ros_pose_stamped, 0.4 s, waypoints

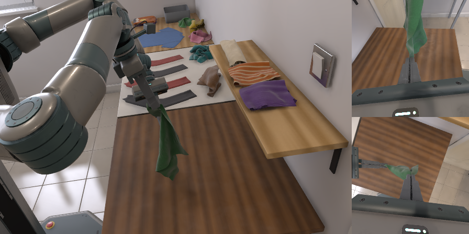R 602 -108 1108, 28 5 -96, 18 -98 0, 2. L 613 42 928, 22 -72 -65, -96 -29 -1, 2. Base. Camera 643 -810 1528, 2 83 -56, 99 -10 -11
right_pose: {position: {x: 0.6019, y: -0.1075, z: 1.1075}, orientation: {x: -0.986, y: -0.089, z: -0.142, w: 0.015}}
right_gripper: {position: 0.0017}
left_pose: {position: {x: 0.6127, y: 0.0421, z: 0.9279}, orientation: {x: 0.729, y: -0.544, z: 0.336, w: 0.245}}
left_gripper: {position: 0.0017}
base: {forward: 0.0000, left: 0.0000, turn_left: 0.000}

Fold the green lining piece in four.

right_pose: {position: {x: 0.5862, y: -0.1063, z: 1.0953}, orientation: {x: -0.977, y: -0.160, z: -0.140, w: 0.024}}
right_gripper: {position: 0.0000}
left_pose: {position: {x: 0.5959, y: 0.0723, z: 0.9482}, orientation: {x: 0.732, y: -0.590, z: 0.269, w: 0.210}}
left_gripper: {position: 0.0000}
base: {forward: 0.0001, left: 0.0000, turn_left: 0.000}
